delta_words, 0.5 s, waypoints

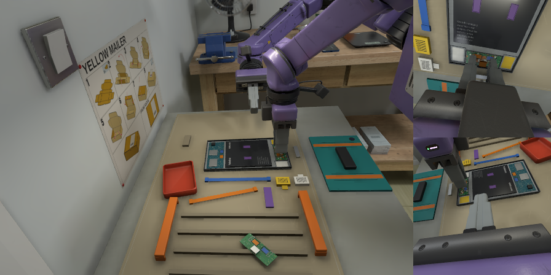R 96 359 678, -7 45 -89, -100 0 8, 0. L 142 404 557, 0 100 0, 8 0 100, 22. Base. Camera 449, -6 55 83, 99 10 0

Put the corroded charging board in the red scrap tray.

R right 0 L left 1 down 12 away 2 tipaway 0 B500500500
